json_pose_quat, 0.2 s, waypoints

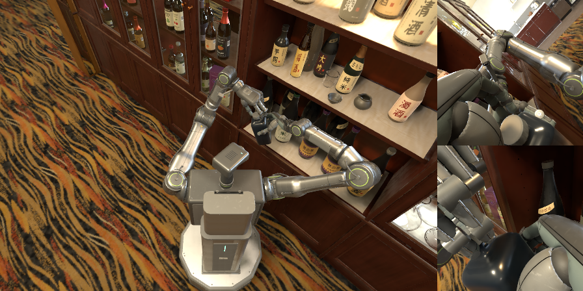R 368 -192 1094, 7 73 -68, 99 -12 -2, 73, tips 17 9 148, 24 100 149, 4 100 149, -15 99 144, -33 98 130. L 373 -160 1179, -9 -42 -90, 66 65 -37, 56, tips 18 -19 148, 28 -92 149, 7 -93 149, -12 -48 78, -25 -47 71. Camera -557 69 2110, 62 -3 -79, -1 -100 3
{"right": {"position": [0.368, -0.192, 1.094], "rotation": [0.275, -0.687, -0.605, -0.293], "gripper": 0.073, "thumb": [0.017, 0.009, 0.148], "index": [0.024, 0.100, 0.149], "middle": [0.004, 0.100, 0.149], "ring": [-0.015, 0.099, 0.144], "little": [-0.033, 0.098, 0.130]}, "left": {"position": [0.373, -0.160, 1.179], "rotation": [0.037, 0.354, 0.909, -0.218], "gripper": 0.056, "thumb": [0.018, -0.019, 0.148], "index": [0.028, -0.092, 0.149], "middle": [0.007, -0.093, 0.149], "ring": [-0.012, -0.048, 0.078], "little": [-0.025, -0.047, 0.071]}}

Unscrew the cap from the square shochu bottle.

{"right": {"position": [0.368, -0.194, 1.096], "rotation": [0.280, -0.686, -0.605, -0.293], "gripper": 0.058, "thumb": [0.020, 0.058, 0.137], "index": [0.024, 0.073, 0.145], "middle": [0.006, 0.085, 0.147], "ring": [-0.016, 0.094, 0.145], "little": [-0.032, 0.095, 0.130]}, "left": {"position": [0.373, -0.161, 1.179], "rotation": [0.093, 0.576, 0.786, -0.204], "index": [0.028, -0.093, 0.149], "middle": [0.007, -0.093, 0.150], "ring": [-0.012, -0.048, 0.077], "little": [-0.026, -0.047, 0.070]}}
